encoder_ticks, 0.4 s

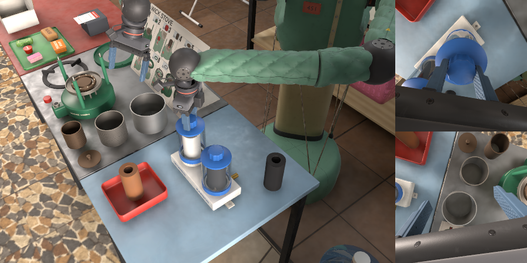R joints -11 98 19 119 -99 83 42, 642 -593 281, 32 -19 -93, -18 -97 13, 108. L joints 94 -7 -89 71 -87 91 163, 747 -351 209, 0 0 -100, -100 9 0, 43. Torso joints 668. Base. Camera 1513 -63 1002, -66 -23 -72, -28 96 -5
1921,3167,2268,3403,927,2989,2523,108,3120,1967,1036,2860,1063,3087,3904,43,668,0,0,2048

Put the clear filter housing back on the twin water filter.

1920,3168,2268,3403,927,2988,2523,108,3117,1966,1033,2858,1060,3084,3903,31,668,0,0,2048
